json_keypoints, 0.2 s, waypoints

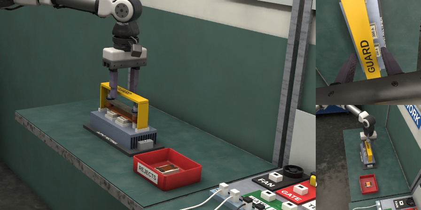R 769 -33 913, 0 1 -100, -100 -9 0, 50. Camera 132 -1244 1310, 50 81 -30, 86 -51 5
{"arm": {"points": [769.3, -33.9, 1032.8, 803.5, -30.2, 912.7, 733.9, -36.2, 913.0]}}

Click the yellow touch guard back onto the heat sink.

{"arm": {"points": [754.5, -34.5, 1094.7, 809.3, -29.9, 974.8, 699.8, -39.0, 974.7]}}
